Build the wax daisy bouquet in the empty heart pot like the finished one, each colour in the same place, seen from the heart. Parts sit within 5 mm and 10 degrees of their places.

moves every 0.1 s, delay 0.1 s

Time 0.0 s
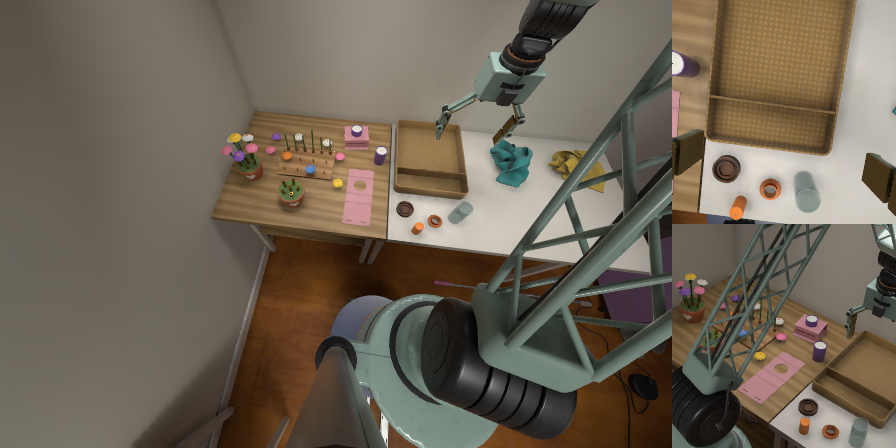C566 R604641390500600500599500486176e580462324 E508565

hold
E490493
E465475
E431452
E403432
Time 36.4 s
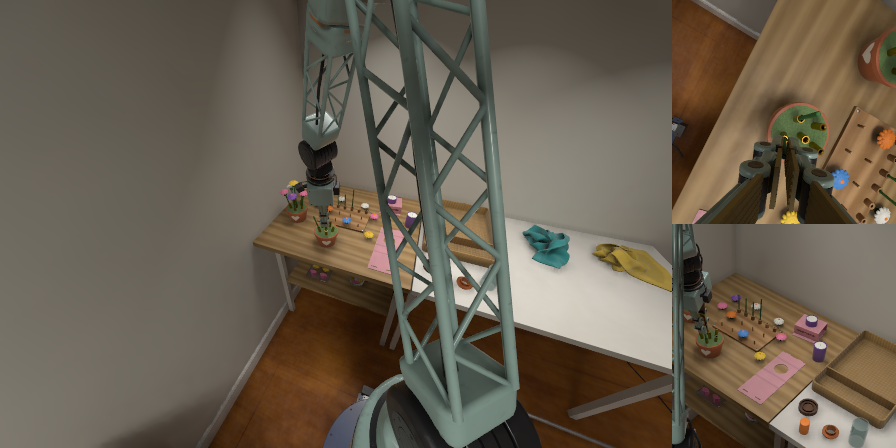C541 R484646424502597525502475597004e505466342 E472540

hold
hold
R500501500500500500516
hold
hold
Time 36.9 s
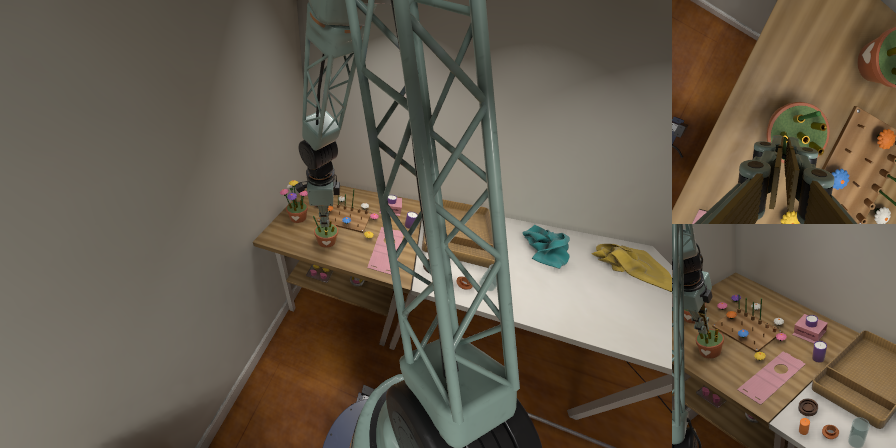C541 R484646424502597525502475597008e505466342 E472540

R500500500
hold
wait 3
R500488497
R501474496
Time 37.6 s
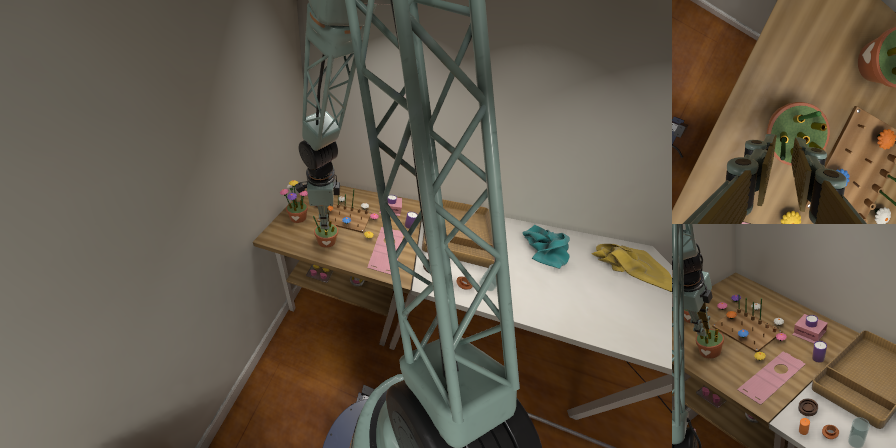C541 R484646424502597524502476597022e505466342 E472540

R503460501499500500500
R506458512498500500500
R510468528496500500500
R514482543495500500500
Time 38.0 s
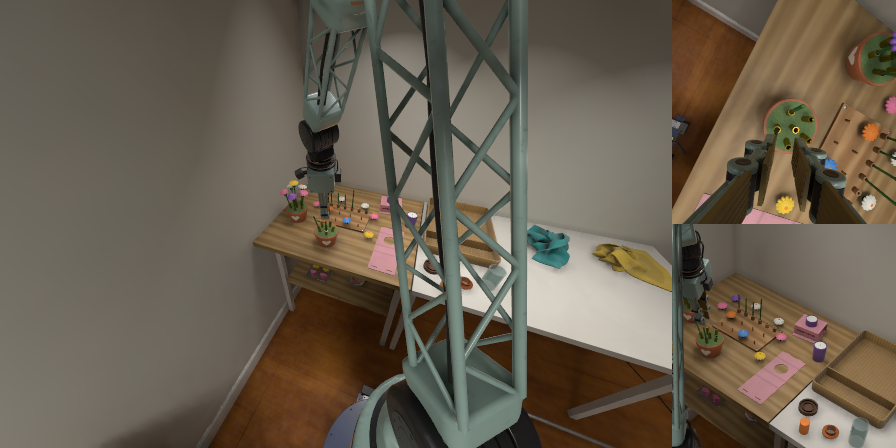C541 R485632425502597524502476597022e510460332 E472540

R515498552495500500500
R516506552495500500500
R516512552496500500500
R516516552497500500500
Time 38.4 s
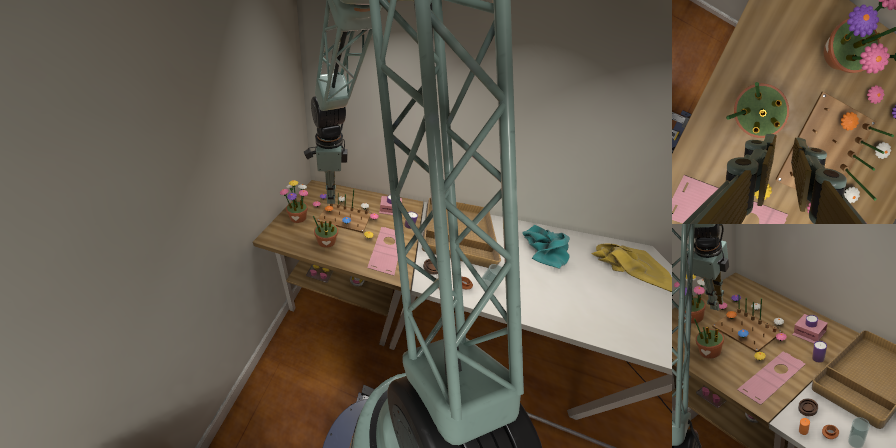C541 R491628444501599515502485599022e513467346 E472540

R516518550498500500500
R515519550498500500500
R515521550497500500500
R515523549497500500500
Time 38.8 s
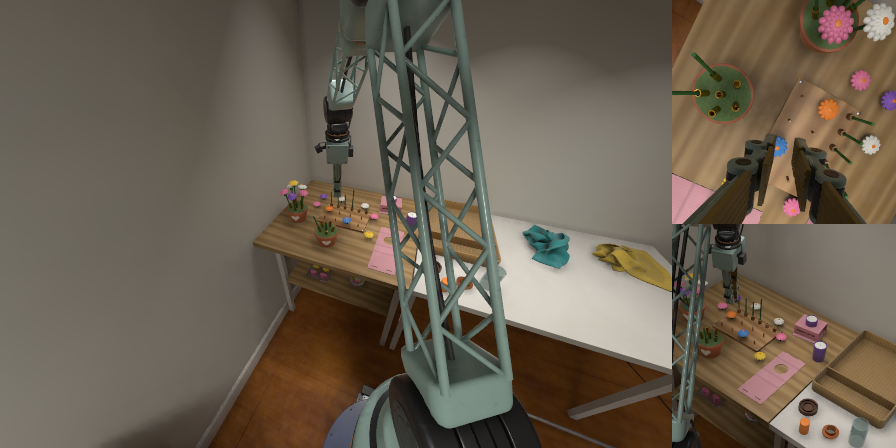C541 R498635466501600508502492600022e515481365 E472540

R515524549498500500500
R514525548499500500500
R513526545499500500500
R512528539499500500500
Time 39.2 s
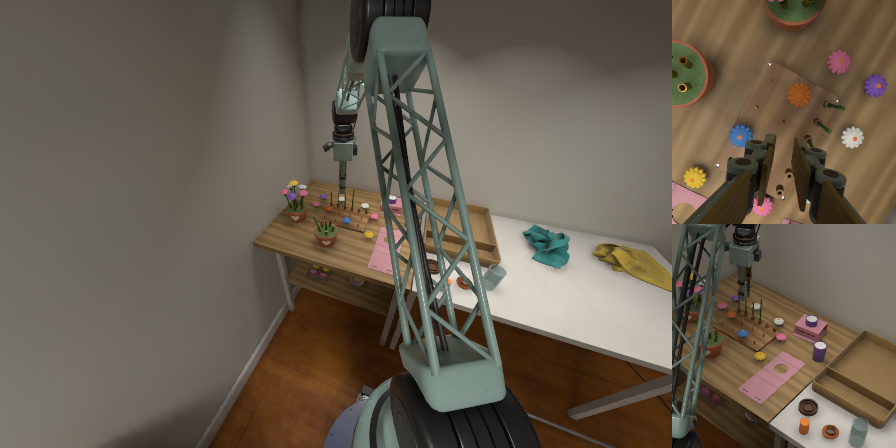C541 R504644486500600501501499600022e518500385 E472540

R508529524
R503529510
R501523502
R500517500
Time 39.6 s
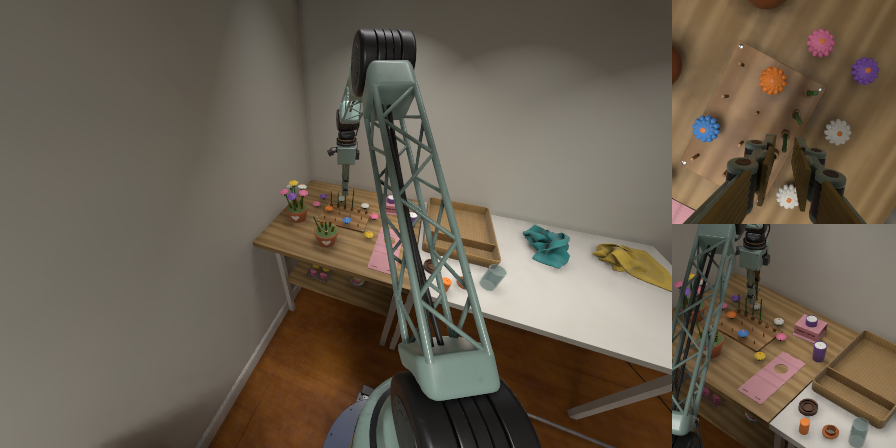C541 R507656497500600498501502600022e519515396 E472540

R500509499
hold
hold
hold
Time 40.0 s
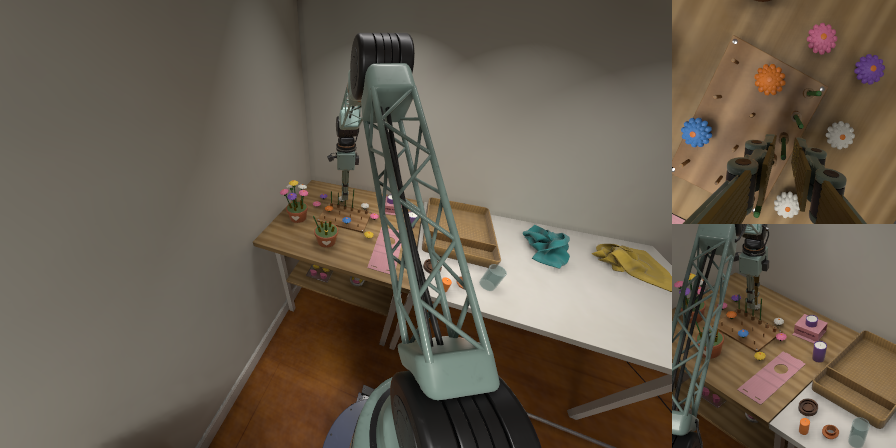C541 R507660497500600500501500600022e519515397 E472540

R500501500500500500478
hold
hold
hold
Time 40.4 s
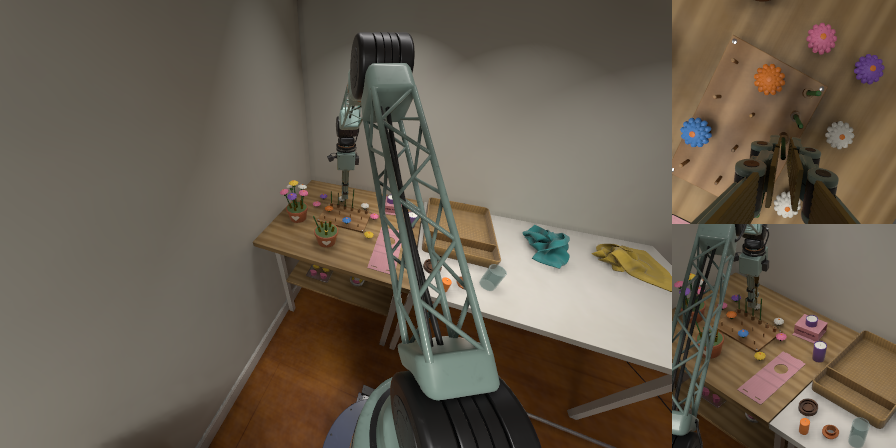C541 R507660497500600500501500600005e519515397 E472540

hold
hold
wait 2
R501487500
R501473499
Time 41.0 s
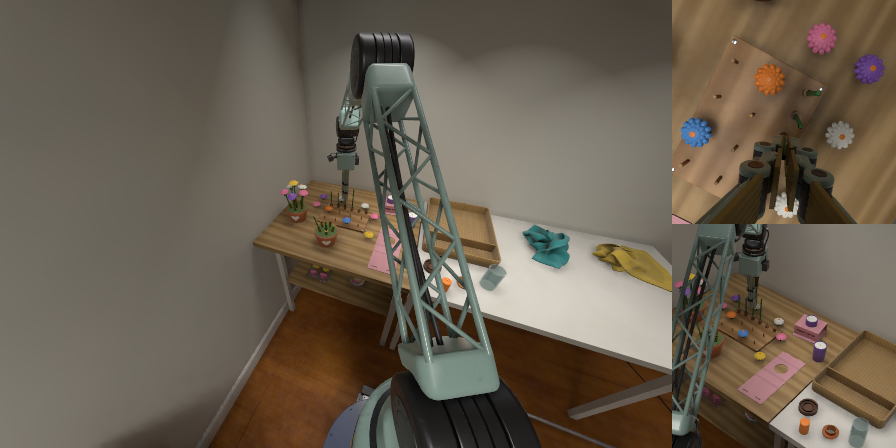C541 R507660497500600500501500600004e519515397 E472540

R500458494500500501500
R498454488500500503500
R497456474500500504500
R495464463501500504500
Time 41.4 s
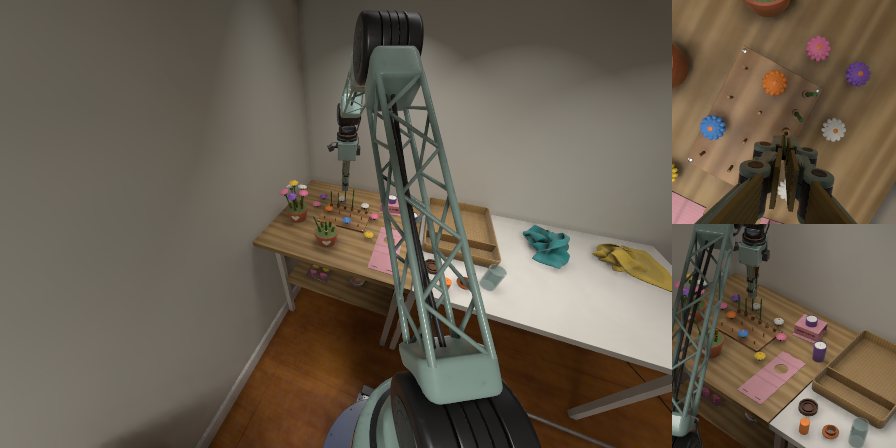C541 R507645495499600501501499600004e520506390 E472540

R493474454500500504500
R493481450499500504500
R493489448498500504500
R492493446498500504500
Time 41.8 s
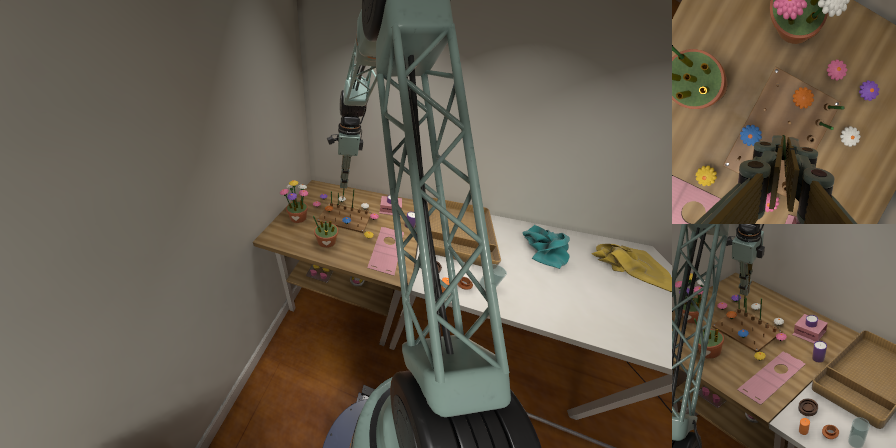C541 R504633477493600505502495600004e522487373 E472540

R492498446499500504500
R492501446499500504500
R492504447499499504500
R492506449498499504500
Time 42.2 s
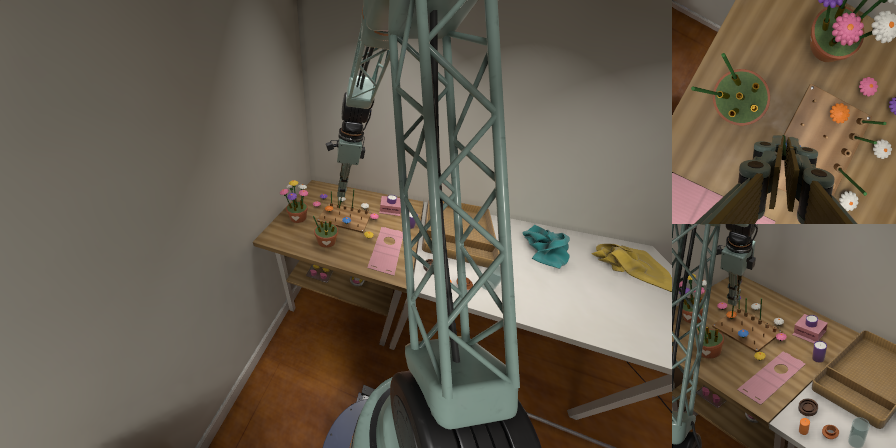C541 R501631453487599507502493600004e523473357 E472540

R493508457498500503500
R494509467498500503500
R495511481
R496512493
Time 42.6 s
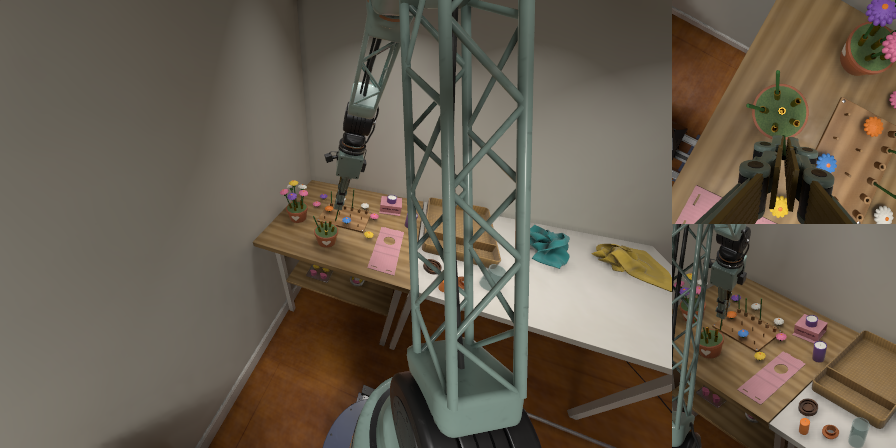C541 R498634435483598508503493600004e524467347 E472540

R498510500
R499504501
hold
hold
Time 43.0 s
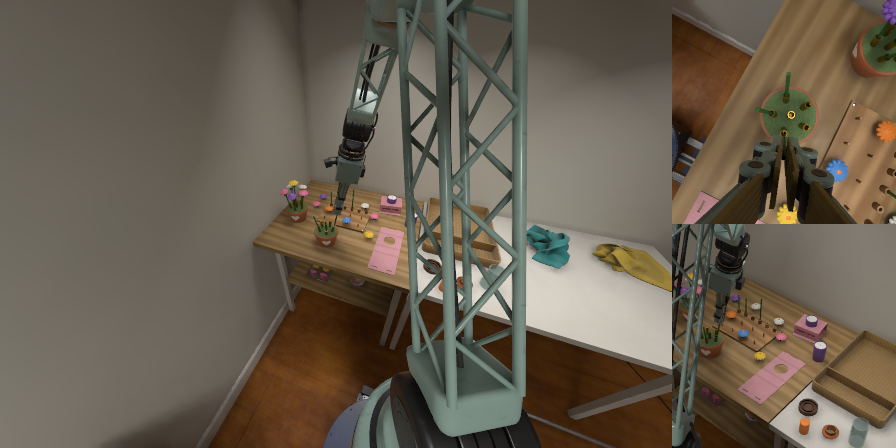C541 R497638433482598505502495600004e523468349 E472540

hold
R499501500
R499502500
R499503500
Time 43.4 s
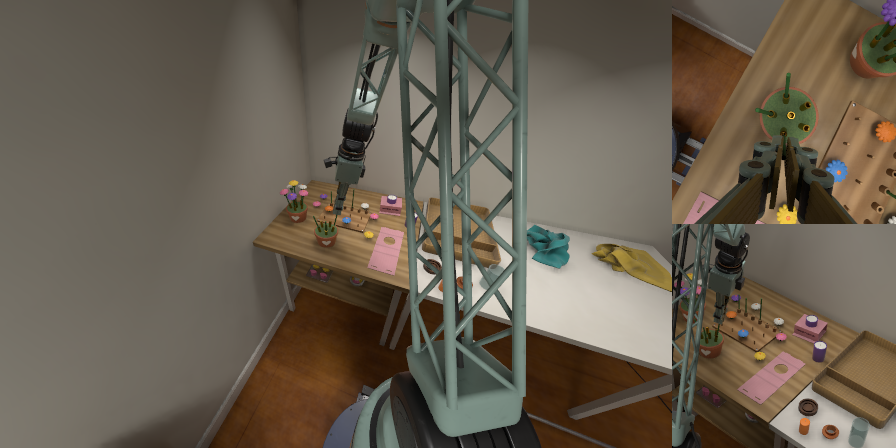C541 R497638433482598506502495600004e523468349 E472540

R499504500
R499505500
R499505500
R499504500
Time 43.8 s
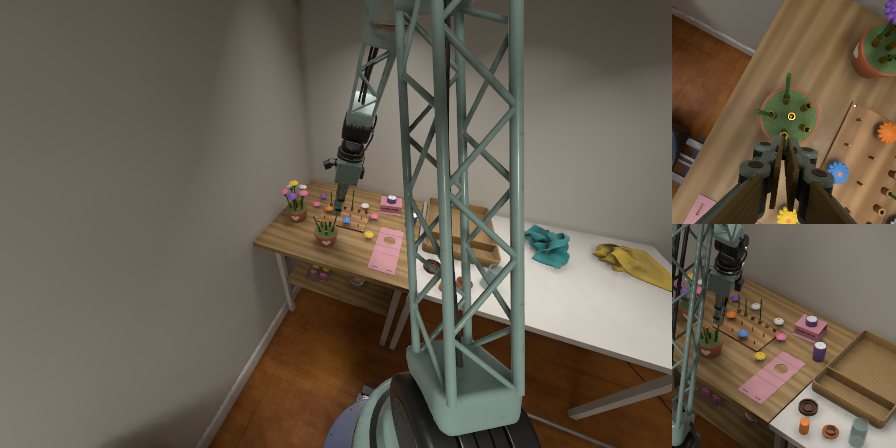C541 R496639433482598506502495600004e523469350 E472540

R499504501
R499505501
R499505500
R500505500
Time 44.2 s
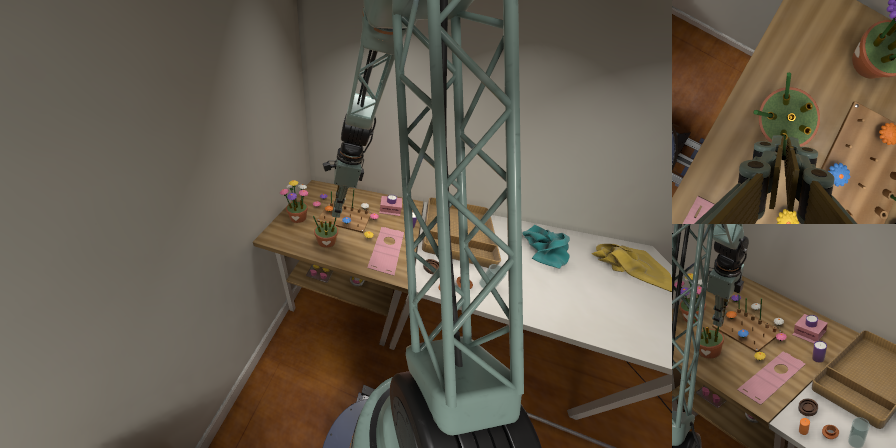C541 R496641433482598506502495600004e522470351 E472540

R500504500500500501500
R500505500
R500505500501500501500
R500504500501500501500
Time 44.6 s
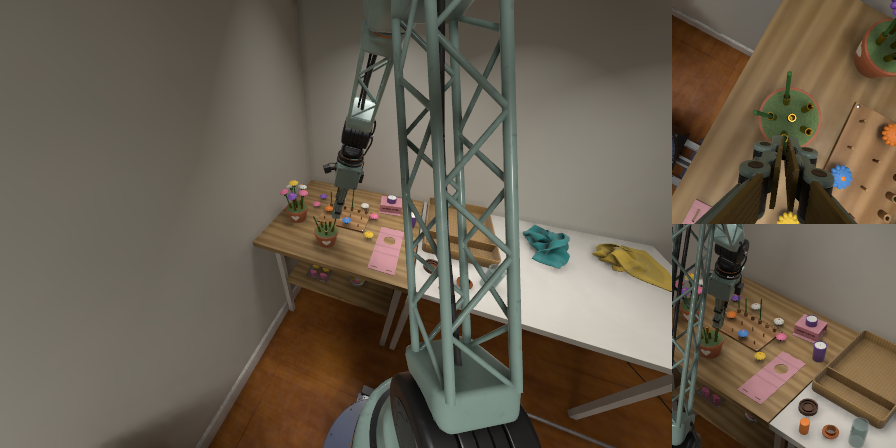C541 R496643433481598506502495600004e522471353 E472540

R500504500501500502500
R500504500
R500505500500500501500
hold
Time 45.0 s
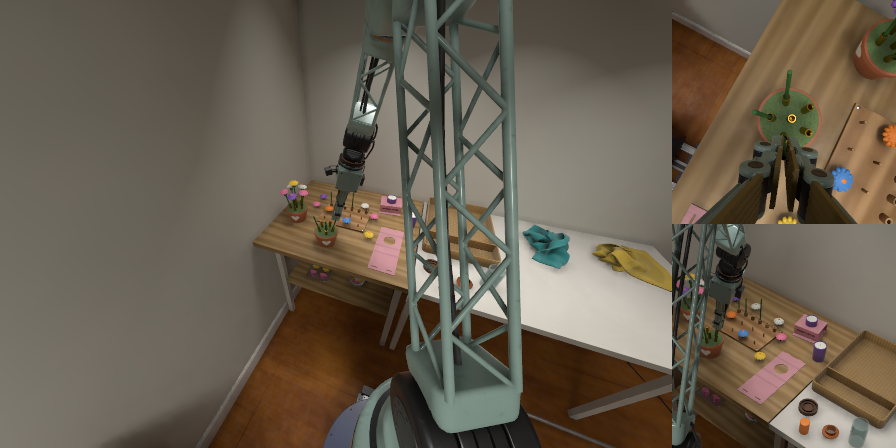C541 R496645433479598507502493600004e523471354 E472540

hold
hold
R500500500500500500516
hold
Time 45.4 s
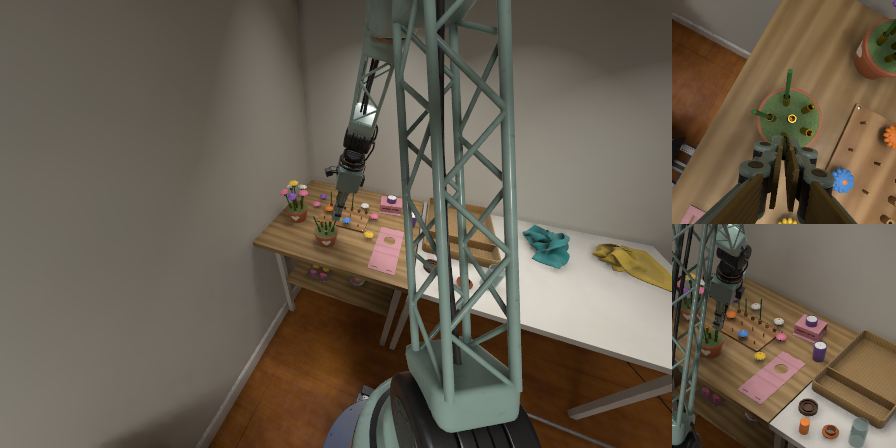C541 R496646433479598507502494600004e523472354 E472540

hold
hold
hold
hold
R503488499
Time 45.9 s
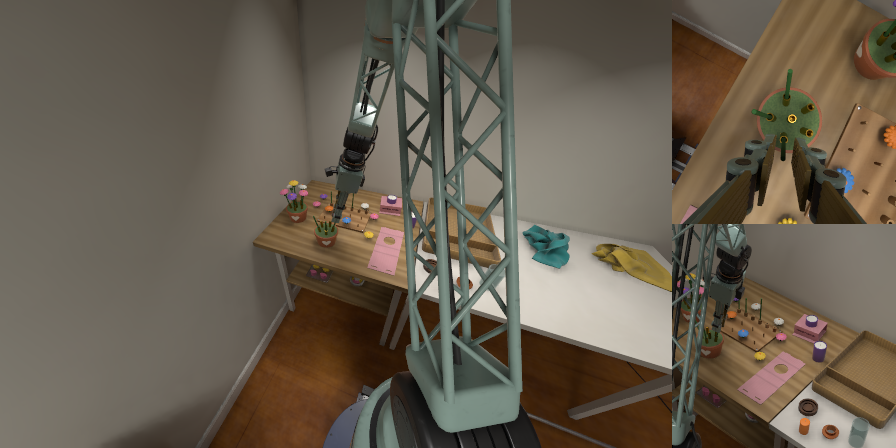C541 R496646433479598507502494600022e523472354 E472540

R505475500
R506463508500500499500
R505463521499500498500
R504474537498500496500
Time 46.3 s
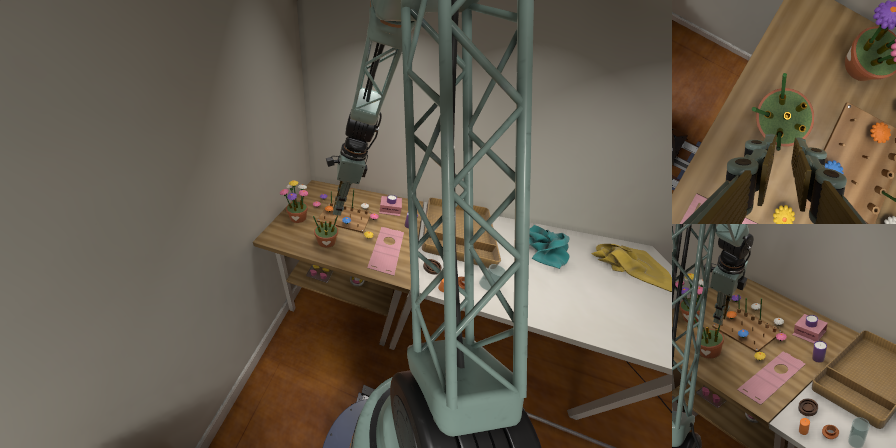C541 R498634436480598507503493600022e525468349 E472540

R502490548498500495500
R500504555499500495500
R500508554499500495500
R499512554500500495500
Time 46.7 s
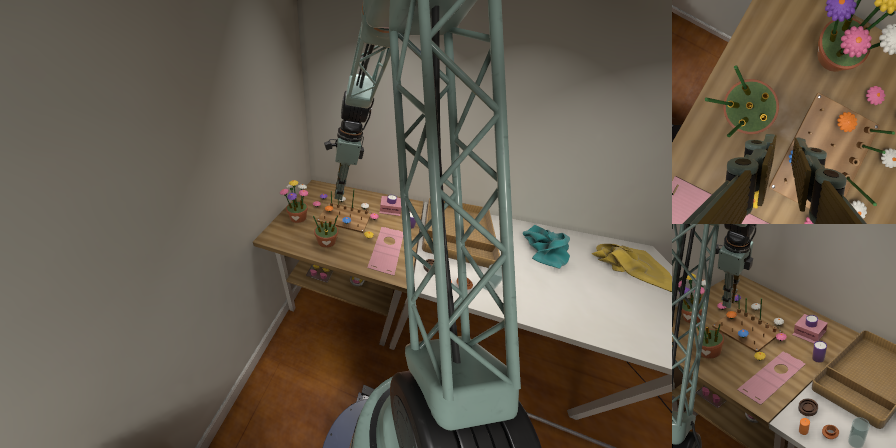C541 R499630455486599503502497600022e523474357 E472540

R498517554501500495500
R499519552501500495500
R498520552501500495500
R498523551501500495500
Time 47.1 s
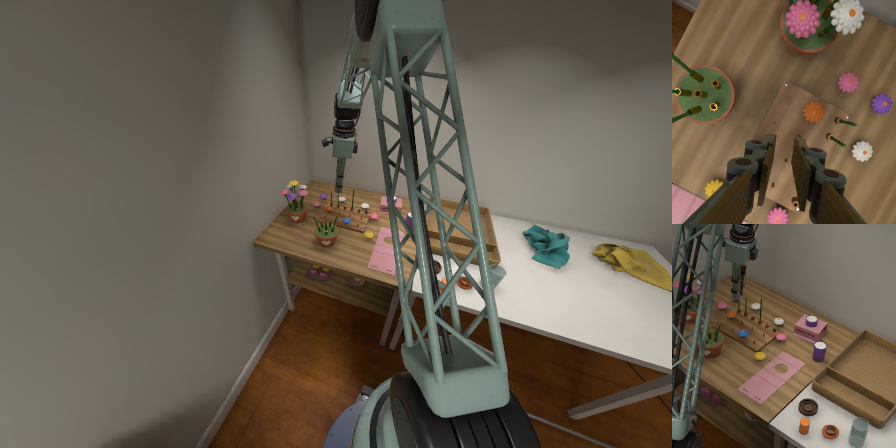C541 R498636478493600500501500600022e519489375 E472540

R499526549501500495500
R499530544502500496500
R499533536502500497500
R499532521
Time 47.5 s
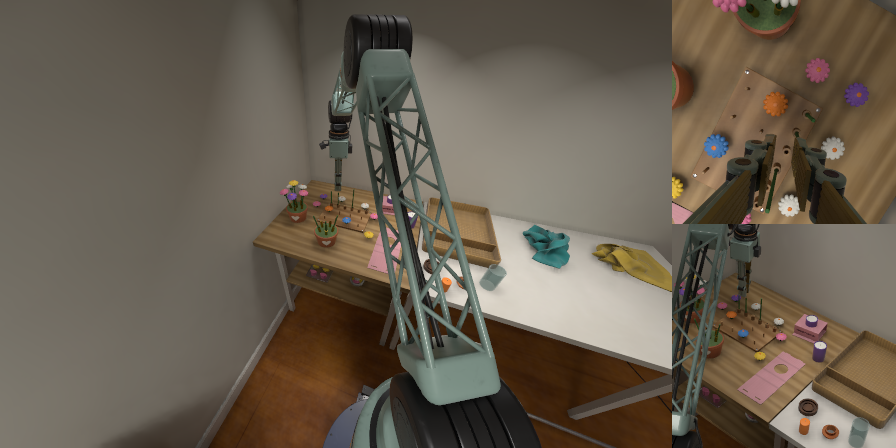C541 R498647497500600498501502600022e515509392 E472540

R499530509
R500523501
R500518500
R500509500
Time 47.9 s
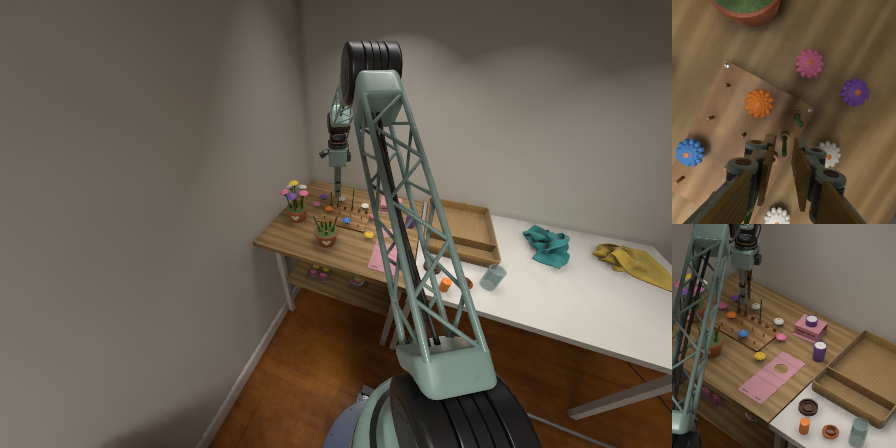C541 R498659501501600499501501600022e514519398 E472540

hold
hold
hold
R500501500500500500478
hold
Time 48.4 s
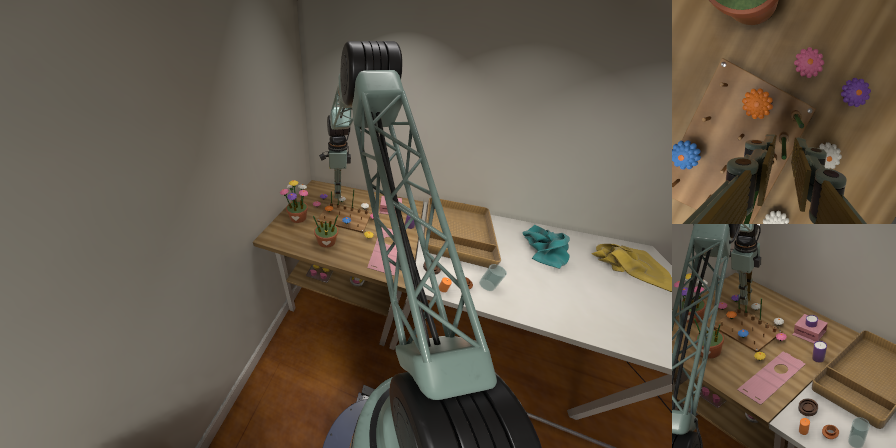C541 R498660501500600500501500600022e514519398 E472540

hold
hold
hold
hold
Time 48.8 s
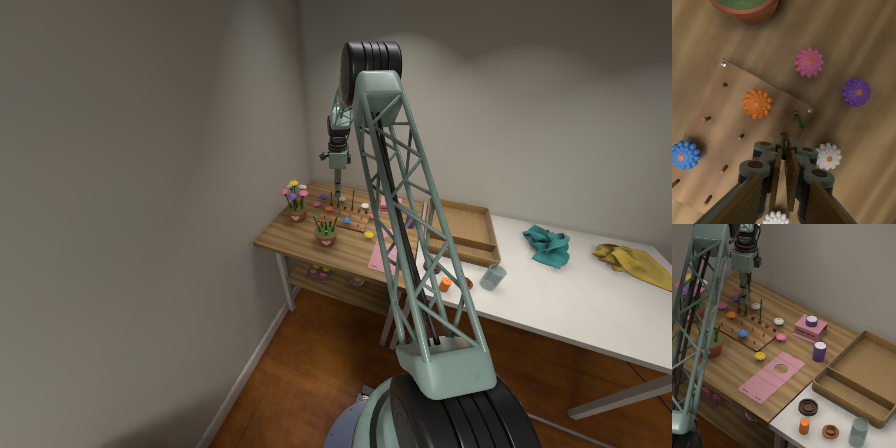C541 R498660501500600500501500600004e514519398 E472540

hold
hold
R500488500
R500475499
R498461494499500499500
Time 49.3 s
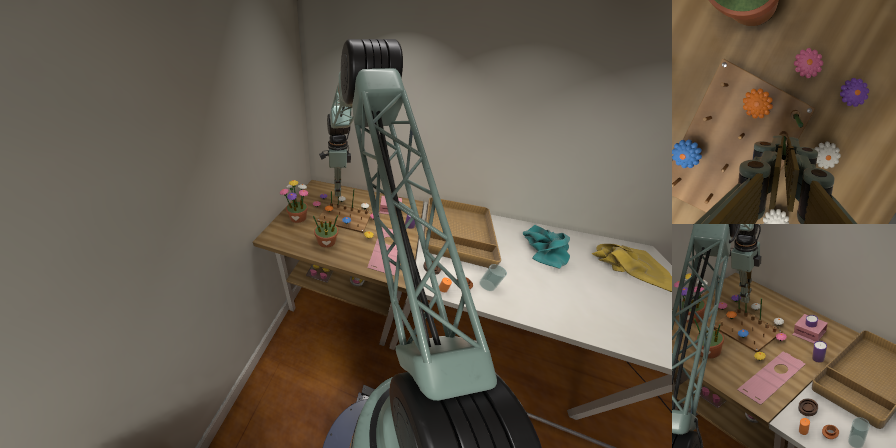C541 R498657500500600500501500600004e514518398 E472540

R495457488498500498500
R489459477496500497500
R485464468495500496500
R482472462495500496500
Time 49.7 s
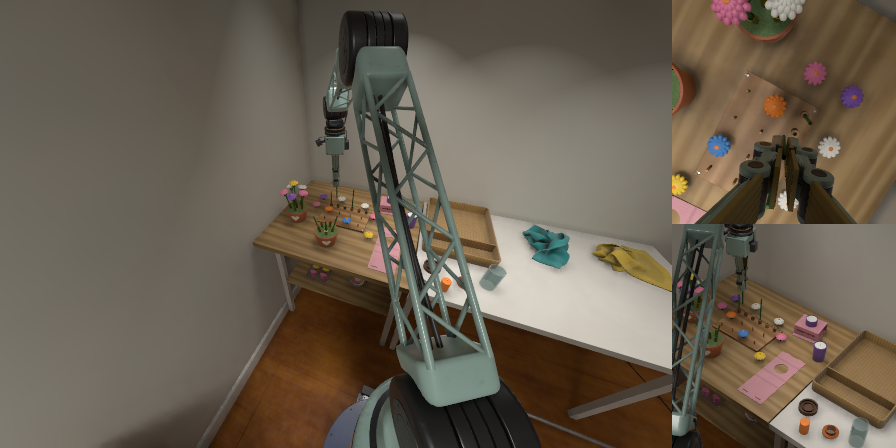C541 R494640494503600499501501600004e512508390 E472540

R481476458495500496500
R479482456494500496500
R478487454493500496500
R478492453493500496500
